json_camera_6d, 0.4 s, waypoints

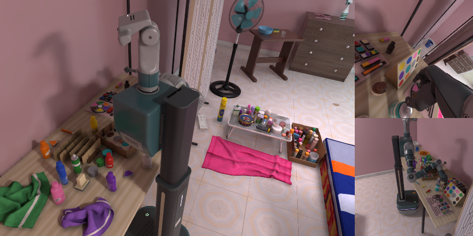R -196 -173 1560, -8 79 61, 10 -60 79, 27, tips 15 18 125, 15 76 126, 6 43 74, -10 41 66, -21 39 59. Base. Camera 988, 9 -79 -61
{"arm": {"position": [-0.196, -0.173, 1.560], "rotation": [-0.992, -0.121, 0.030, 0.097, -0.602, 0.793], "gripper": 0.027, "thumb": [0.015, 0.018, 0.125], "index": [0.015, 0.076, 0.126], "middle": [0.006, 0.043, 0.074], "ring": [-0.010, 0.041, 0.066], "little": [-0.021, 0.039, 0.059]}, "base": [0.000, 0.000, 0.000]}

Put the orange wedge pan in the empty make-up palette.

{"arm": {"position": [-0.264, -0.159, 1.544], "rotation": [-0.907, 0.185, -0.378, -0.411, -0.581, 0.703], "gripper": 0.027, "thumb": [0.015, 0.017, 0.125], "index": [0.015, 0.076, 0.126], "middle": [0.006, 0.043, 0.074], "ring": [-0.010, 0.040, 0.066], "little": [-0.021, 0.040, 0.059]}, "base": [0.000, 0.000, 0.000]}
